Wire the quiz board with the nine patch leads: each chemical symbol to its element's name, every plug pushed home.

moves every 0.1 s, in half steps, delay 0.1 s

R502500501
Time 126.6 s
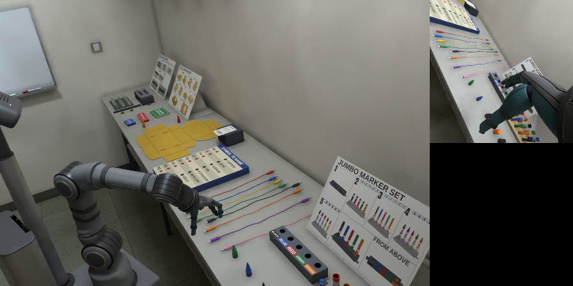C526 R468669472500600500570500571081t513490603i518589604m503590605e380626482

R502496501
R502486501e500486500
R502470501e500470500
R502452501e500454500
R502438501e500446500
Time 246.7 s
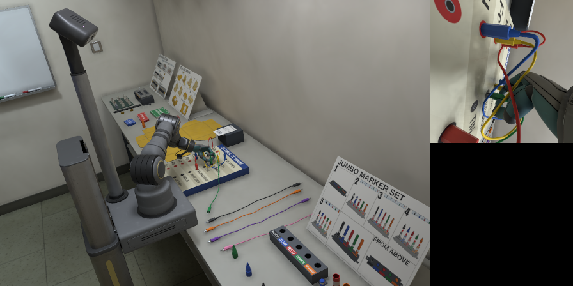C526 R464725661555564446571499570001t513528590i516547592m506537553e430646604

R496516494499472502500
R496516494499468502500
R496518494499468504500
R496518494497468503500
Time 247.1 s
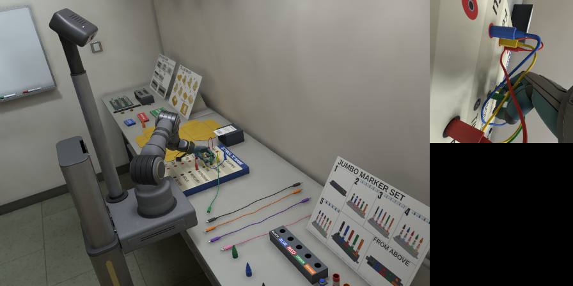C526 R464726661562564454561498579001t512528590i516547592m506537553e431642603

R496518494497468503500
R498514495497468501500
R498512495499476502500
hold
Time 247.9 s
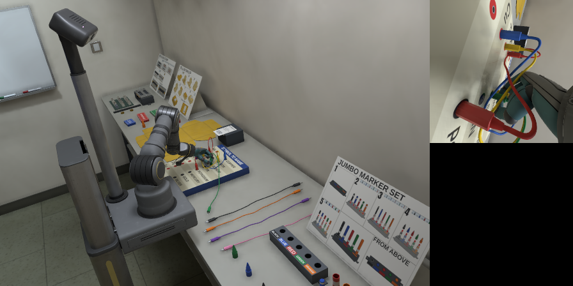C526 R464727661569564468543499590001t512529589i516547592m506537553e433636601

R497500497t504512495i503488492m500500502
R497498497t502501500i500500497m500500505
R497496497t502494501i499509499
R494484498t501492502i499510500m500500505
R490466503t501492502i499509500m499501504
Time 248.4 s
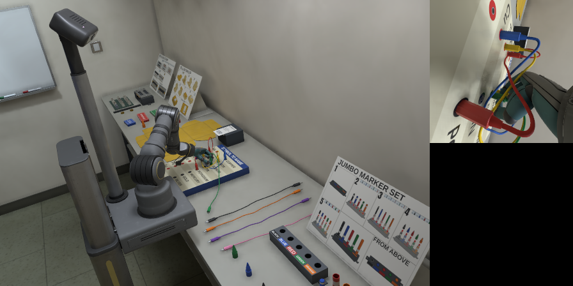C526 R464727661569565467543500590004t514527590i515551591m506537557e433635600

R479444509t501494500i500504500m499500505
R468430515i500501500
R461424517503500508500t500501499i500499500m500499502
R463422517508500518500
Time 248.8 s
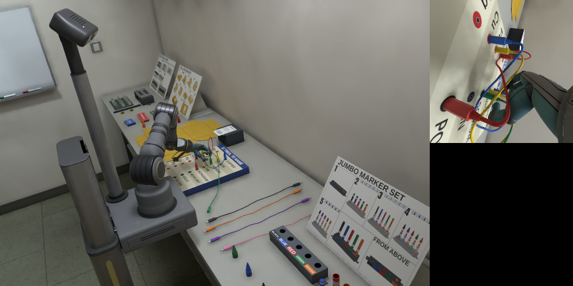C526 R461720662569564467543500590016t515519591i514558591m505537562e432631599

R474420511516500536500
R484420507523500550500
R495416502530500564500
R498416499534500572500
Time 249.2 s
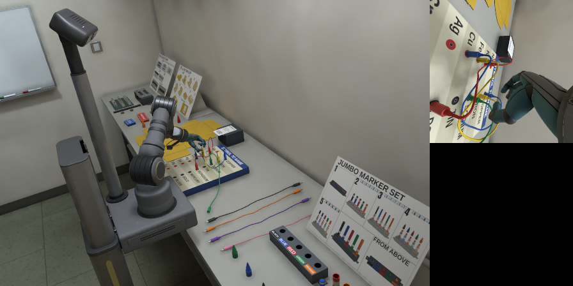C526 R456708665558576472543500590014t514521591i514558591m505536563e433621593

R503416499532500571500
R503418497529500563500
R503418499522500548500
R503416499515500532500
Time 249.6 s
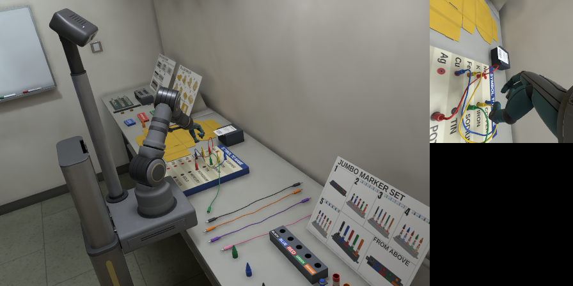C526 R454696665526596487543501590014t514521591i514558591m505536563e440610579

R503420499
R503430499
R501450498
hold
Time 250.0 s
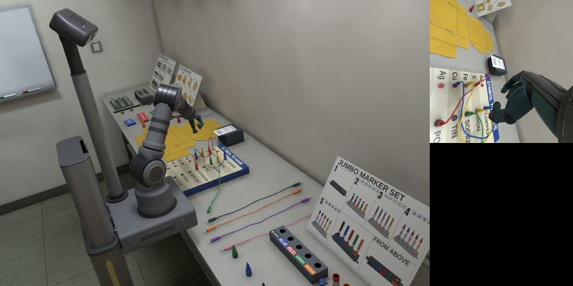C526 R454684665513599494543500590014t514521591i514558591m505536563e442606571

hold
hold
hold
hold
